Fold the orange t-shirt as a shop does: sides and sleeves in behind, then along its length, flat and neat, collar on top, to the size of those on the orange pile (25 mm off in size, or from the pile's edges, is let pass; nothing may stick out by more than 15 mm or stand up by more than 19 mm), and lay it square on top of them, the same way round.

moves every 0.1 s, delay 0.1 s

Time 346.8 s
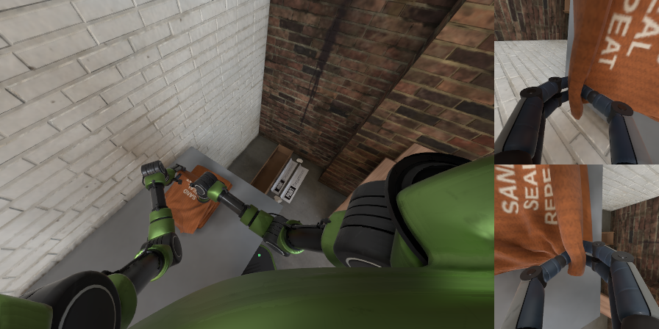C558 R452707339502583556546450574004t500490643i512512646m488511646e530653271 L407707367525569568463572441003t500510644i512489646m488490646e432651259 E485558

hold
hold
hold
L501499499
hold
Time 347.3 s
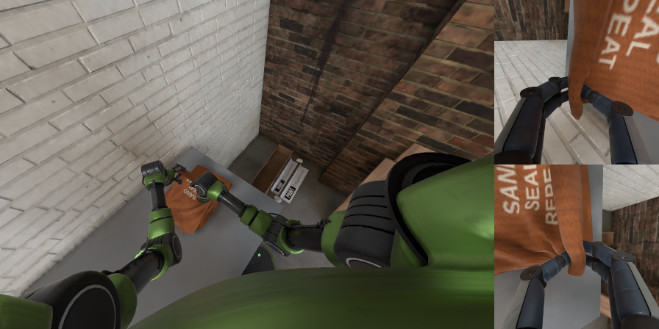C558 R452707340502583555546450574004t500490643i512512646m488511646e530653272 L407707367525569568463572441003t500510644i512489646m488490646e432651259 E485558

hold
R501498499e499504501 L501498499e500504501
Re499509501 Le500509501
Re499514501 Le500514501
Re498517501 Le500517501
Re498520502 Le499520502
Re497523502 Le499523502
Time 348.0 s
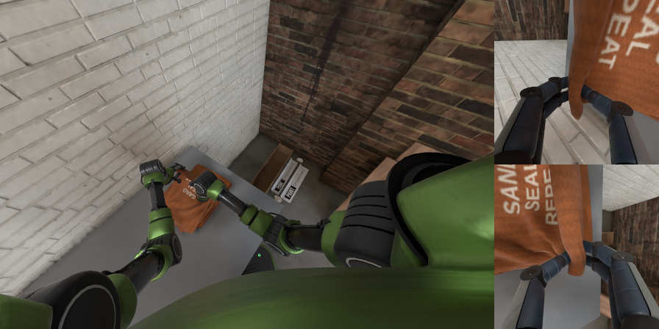C558 R455704341501583556545450574004t500490643i512512646m488511646e534654274 L410705368525569568464572440003t500510644i512489646m488490646e436652261 E485558

Re497525503 Le499526503
Re496527503 Le499527503
Re495527503 Le498527504
Re495527504 Le498527505
Re494526504 Le498526505
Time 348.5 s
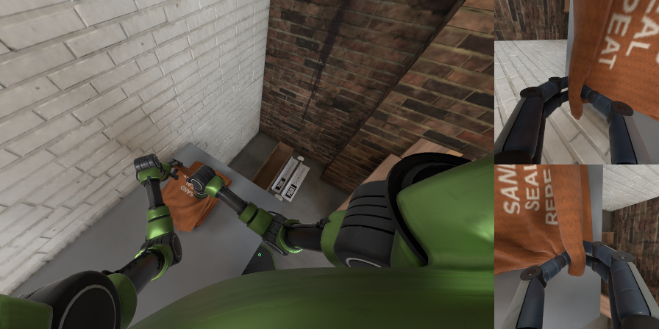C559 R452696337501583555545450574004t500490643i512512646m488511646e530656271 L406697364524569568464572440003t500510644i512489646m488490646e432654257 E485558

Re494524504 Le498524505
R501500499e495521504 Le498521505
Re495517504 L501500499e498517505
R501500499e496514503 Le498514504
Re497510502
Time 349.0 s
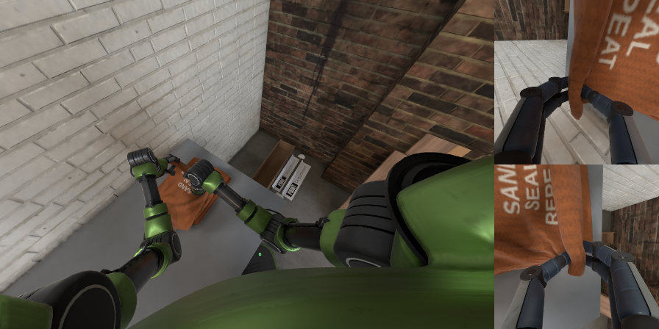C558 R451685338501583555545450574004t500490643i512512646m488511646e527654273 L406685365525569568464572441003t500510644i512489646m488490646e430652259 E485558

hold
hold
hold
hold
R502501501 L502500500
R503501502499500501500 L503501502499500501500
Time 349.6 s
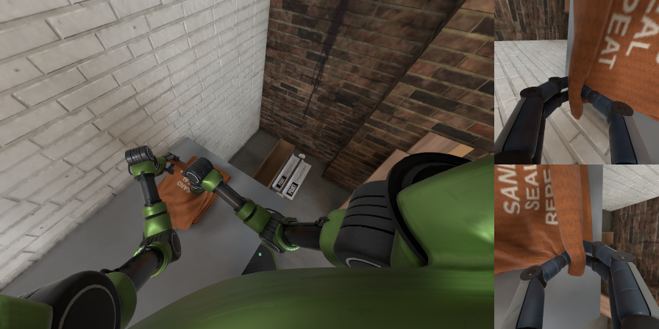C558 R456680339501583556545450574004t500490643i512512646m488511646e531652275 L410681366525569568464572441003t500510644i512489646m488490646e435650261 E485558

R505502504 L505501504498500502500
R507503506498500501500 L507502506497499502500
R508504507497500502500 L508503508497499503500
R508505508497500502500 L509504509497499503500
R509506509497500502500 L509505509497499504500
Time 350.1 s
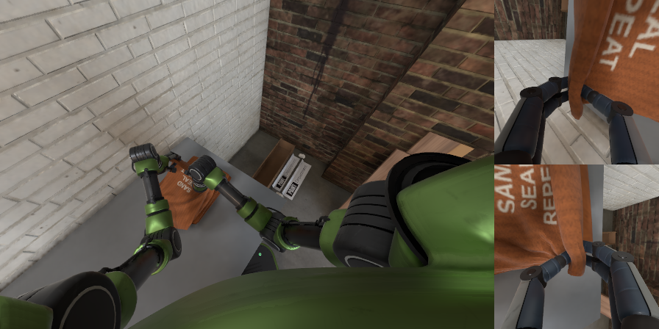C558 R457682341500585553546452575004t500490643i512512646m488511646e531652275 L412682369523571566463569438003t500510644i512489646m488490646e435649263 E485558

R509506509497500502500 L509505510496499504500
R508506509497500502500 L509506510496499504500
R508506509497500502500 L509506509496499503500
R508507509497500502500 L508507509496499503500
R508507509496500502500 L508507509496499503500
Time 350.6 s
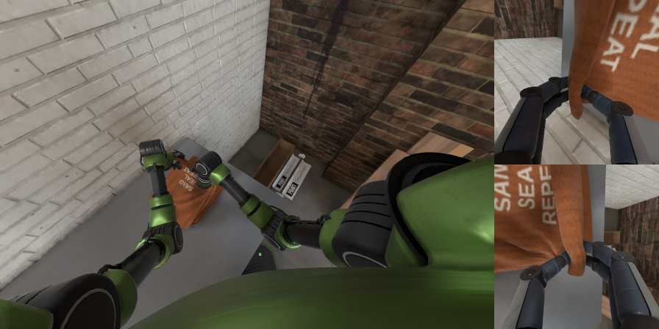C558 R460684345498587550547457577004t500490643i512512646m488511646e533652277 L415684372519576563460564434003t500510644i512489646m488490646e436648267 E485558

R508508508496500502500 L508507508496500504500
R507508508496500503500 L508508508496500504500
R507509508496500503500 L508508508496500503500
R507509508496501502500 L507508508496500503500
R507510508496501502500 L507509507496499503500
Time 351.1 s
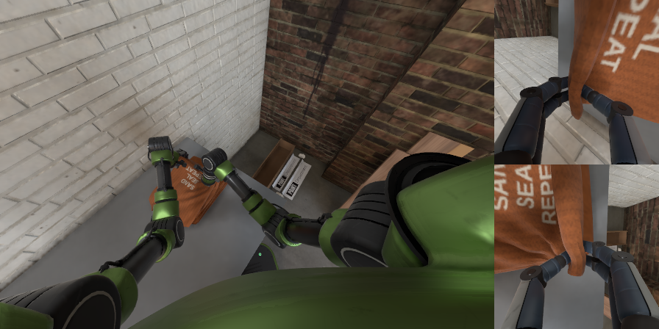C558 R463688349495589545548463579004t500490644i512512646m488511646e534652278 L417688376515580558458559431003t500510644i512489646m488490646e437646272 E485558

R506510507496500502500 L507509507497500503500
R506510507496500502500 L506510507497500503500
R506510507496500502500 L506511506496500503500
R506510506496500502500 L506510506496499503500
R506510505496500502500 L505509505497499503500
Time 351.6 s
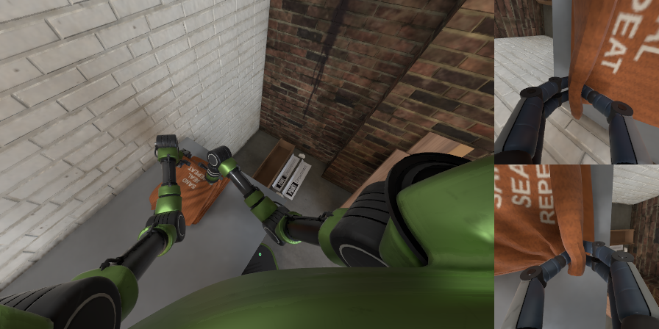C558 R464692352493591540549468581004t500490644i512512646m488511646e534651280 L419692379512583554456553428003t500510644i512489646m488490646e438644276 E485558

R504508504 L504507504
R503505503498500501500 L503505502498500502500
R502503501 L502503501499500501500
L501501500
hold
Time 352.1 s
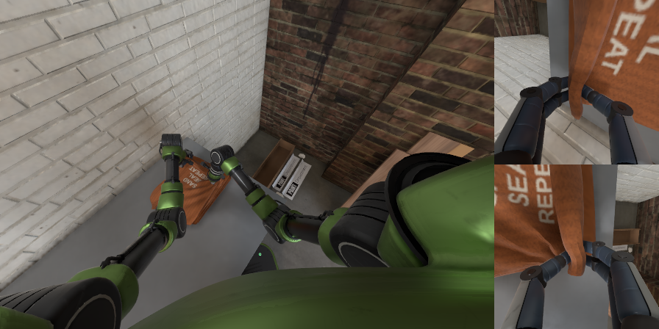C558 R466695353492593537549472582004t500490644i512512646m488511646e534651282 L420695380509585552455550426003t500510644i512489646m488490646e439642279 E485558

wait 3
R501500501 L501499500
R502500502499500500500 L502500501
R503501503 L503501502499500501500
R504502504498500501500 L504502503
R505503504497501501500 L504504504498499501500
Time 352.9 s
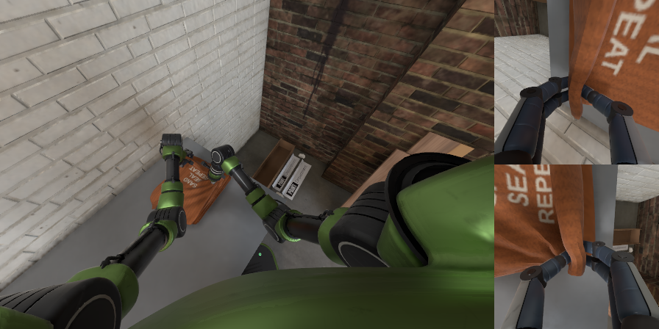C558 R466695354492593536549473582004t500490644i512512646m488511646e534651282 L421695381509585552455550426003t500510644i512489646m488490646e439641280 E485558

R505504505 L504505504498499501500
R505505505497500501500 L504505504498499501500
R504506505497500501500 L504505504498500502500
R504507505496500501500 L504506504497500502500
R504506505496500501500 L504506504497500502500
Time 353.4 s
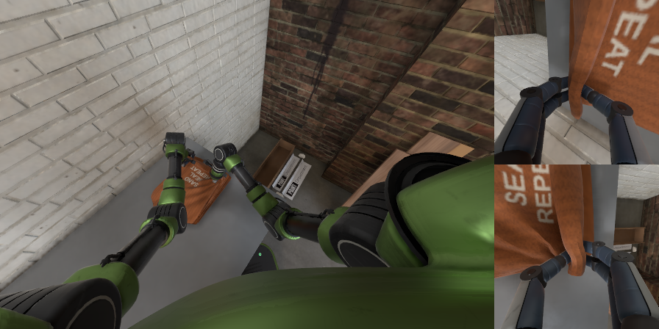C558 R467697356491594532550476583004t500490644i512512646m488511646e534650284 L422697383507587550455547424003t500510644i512489646m488490646e440640283 E485558

R504506504496500501500 L503506504497500502500
R503506503496500501500 L503506503
R502506502497500501500 L502505502498500501500
R502504501497500501500 L502504501
L501501500499500501500
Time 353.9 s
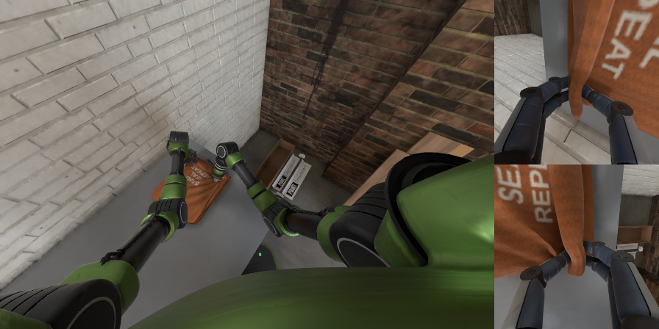C558 R468700357490596527550481584004t500490644i512512646m488511646e534649287 L423700384505588546454543423003t500510644i512489646m488490646e440637286 E485558

R501501500
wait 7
R500500499
hold
R500499500t500512495m500489496 L501499500t500488495i500511496m500510496
R501499501t500506498i500494498m500494498 L502499501t500494498i500506498m500505498
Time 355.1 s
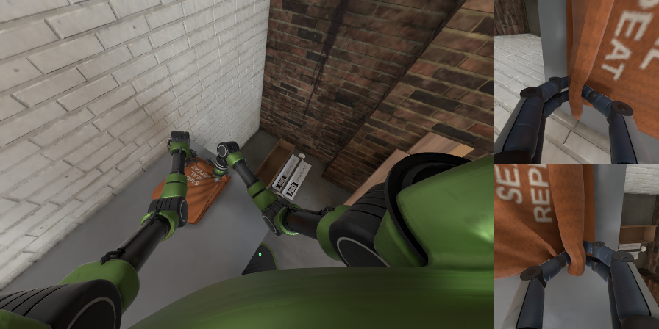C558 R468701358489596525550483585004t500490644i512512646m488511646e534649288 L423701384505589545453542422003t500510644i512489646m488490646e440636287 E485558

R502498502t500496501i500502500m500503500 L502498502t500504501i500498500m500497500
R503498503t500492502i500505501m500506501 L502497502t500508502i500494501m500493501
R503498503t500489502i500507501m500509501 L502497502t500511502i500491501m500491501
R502498503t500489501i500507500m500509500 L503497502t500511501i500491501m500492501
R502498502t500490500i500506500m500506500 L503497502i500494500m500494500
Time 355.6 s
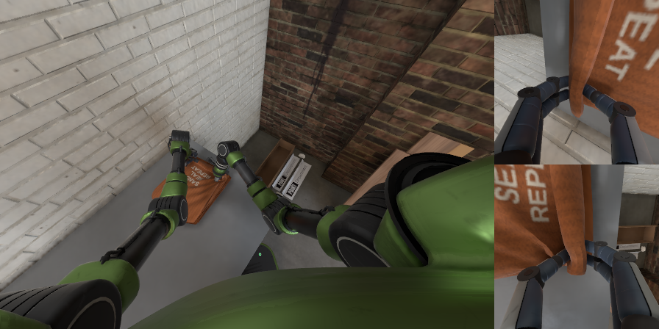C558 R469701359489596525550483585016t500483645i512516647m488516647e534649288 L423700385505589546453542422015t500517645i512484647m488484646e440636288 E485558

R502498502t500495500m500504500 L502497502i500496500m500496500
R503499502t500497500i500505500m500504500 L502497502t500504500i500496500m500496500
R503499502i500503500 L502496502
R502498502t500497500i500505500m500505500 L502496502t500504500i500495500m500495500
R502498502t500497500 L502496502
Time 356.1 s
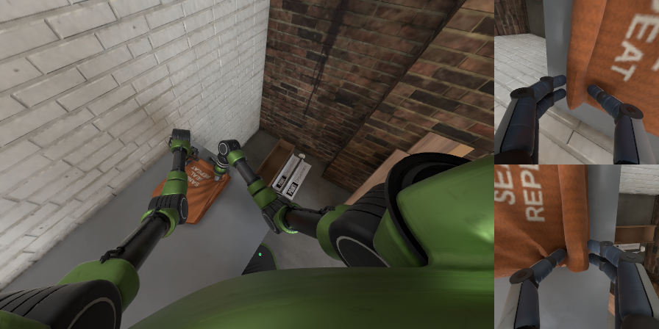C558 R470700360489596525550483585032t500475646i512524647m488524647e534649289 L424700386505589545453542422032t500525646i512476647m488477647e441635289 E485558

R502498502t500495500i500505500m500505500 L502497502t500505500i500495500m500495500
R503498502 L502497502m500496500
R503498503t500495500i500505500m500505500 L502497502t500505500i500495500m500495500
R503498503 L503497502
R502498503t500495500i500505500m500505500 L503497502t500505500i500495500m500495500
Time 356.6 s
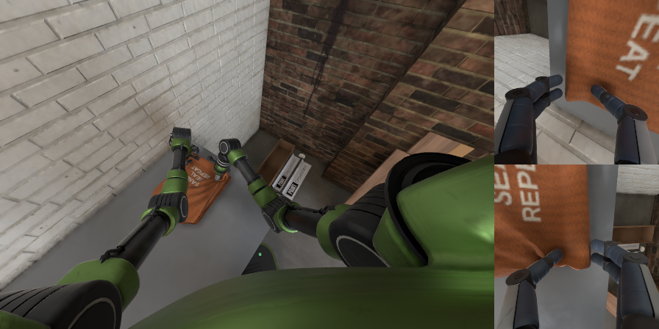C558 R470700361489596525550483585043t500469646i512529647m488529647e533648290 L425699388505589546453542422043t500531646i512471647m488471647e441634290 E485558

R502498502 L503497502
R502498502t500495500i500505500m500505500 L502497502t500505500i500495500m500495500
R502498502 L502496502
R502498502
L502497501
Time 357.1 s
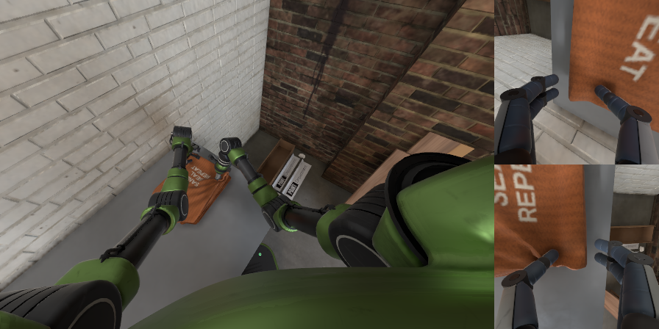C558 R471699362489596525550483585055t500463646i512535647m488535647e533648290 L426698389505589545453542422055t500537646i512465647m488465647e441633291 E485558

hold
R501499500
hold
hold
hold
R500495499t500493500i500507500m500507500 L500494499t500506500i500493500m500493500
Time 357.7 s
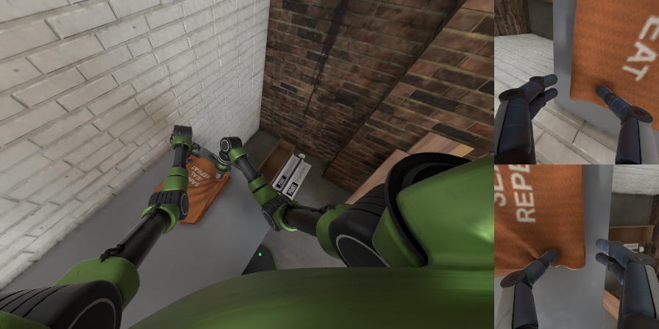C558 R471699363489596525550483585057t500462646i512536647m488536647e533648291 L426697389505589545453542422057t500538646i512464647m488464647e441633292 E485558

R500490499t500485500i500515500m500515500 L500488498t500515500i500485500m500485500
R500483499t500484500i500516500m500516500 L500480498t500516500i500484500m500484500
R501479499 L500476498
R501480498 L498478498497503501500
R502483497499500501500 L494484497495506501500
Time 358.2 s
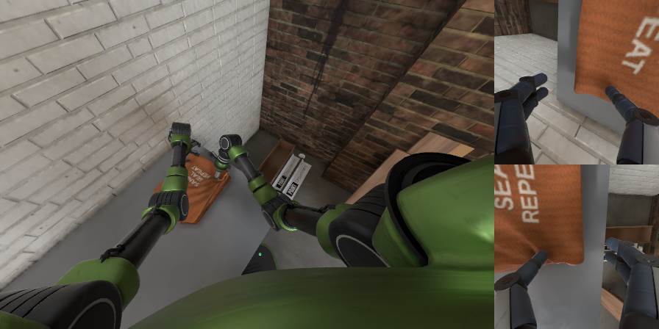C558 R471694363489596526550483585088t500447646i512552647m488552647e533648291 L426692389505589545453542422088t500553646i512448647m488448647e441633291 E485558

R504488494498500502500 L487490495493510502500
R506491492498501503500 L480494490491512502500
R508493489498501503500 L472495486490513503500
R510494486498501502500 L465496482490514503500
R512495484497500502500 L460497479490514503500
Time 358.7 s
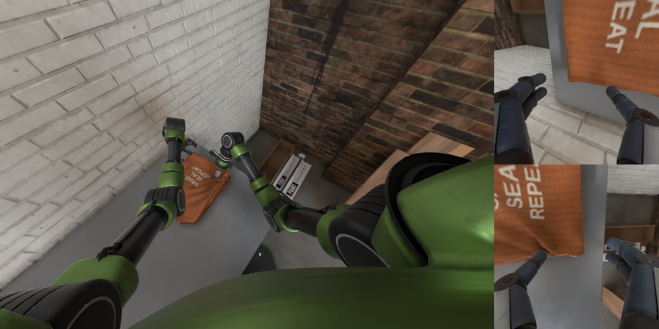C558 R473690360486596524551486585090t500446646i512553647m488553647e535649290 L419688386508593535442533426090t500554646i512447647m488447647e439630293 E485558

R512496483497500503500 L457498477490514503500
R513497482 L457498476490513503500
R512498482497501503500 L457498475490513503500
R511498483 L461498475491514503500
R510498484497500502500 L464498475491514502500
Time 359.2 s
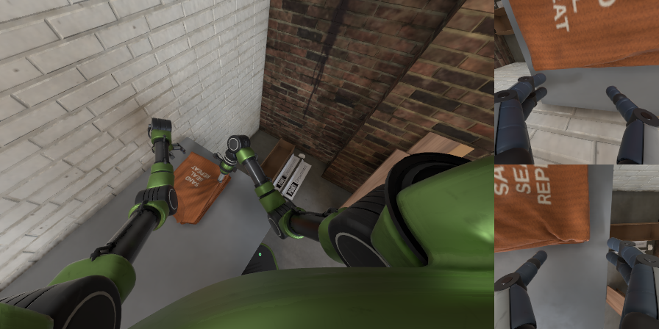C558 R478689354483596520552491585090t500446646i512553647m488553647e539651285 L403688377510597520428521434090t500554646i512447647m488447647e432630293 E485558

R509498485 L467499475492514502500
R509498485498500501500 L469500475493514501500
R509498486498500501500 L469501475494515500500
R508498485498500501500 L470501475494515500500
R508498485498500501500 L470501475495515500500
